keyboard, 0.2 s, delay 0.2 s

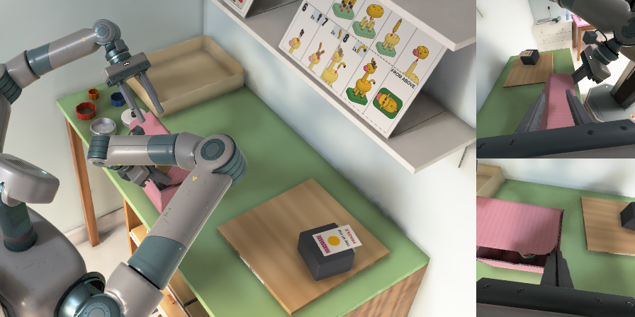R -154 1355 1278, 55 76 36, 54 0 -84, 2. L -200 1223 1404, 50 62 -60, -78 3 -62, 50. Base. Camera 1497, 3 70 71, 100 -4 0

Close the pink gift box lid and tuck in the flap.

R> x2 L> d1 f1
